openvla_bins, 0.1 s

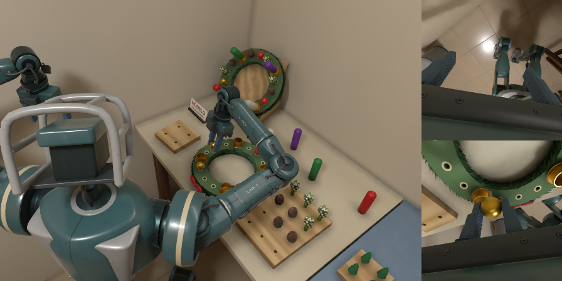R 10 17 1144, -23 79 57, 45 60 -66, 30. L -501 -64 977, -2 73 68, 98 14 -12, 110. Base. Camera 1716, 2 -73 -68

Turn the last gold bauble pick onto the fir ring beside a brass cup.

123 126 140 127 126 126 61 128 128 128 128 128 128 255 128 128 128
